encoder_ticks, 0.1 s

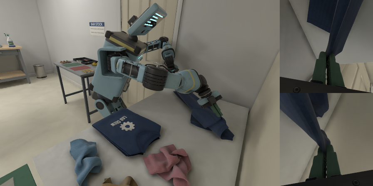R joints 115 45 -103 91 -135 68 -40, 673 -333 957, 63 -30 -71, 77 28 57, 4. L joints 134 41 -122 127 -110 86 20, 453 251 953, 34 35 -87, -84 -31 -45, 4. Torso joints 437. Base. Camera 342 -1012 1353, -15 89 -43, 98 19 4
3352,2558,871,3084,513,2823,1590,4,3578,2517,664,3496,795,3027,2270,4,437,0,0,2048

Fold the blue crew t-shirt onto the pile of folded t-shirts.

3331,2568,857,3103,501,2825,1603,0,3545,2500,643,3519,762,3023,2327,6,438,0,0,2048
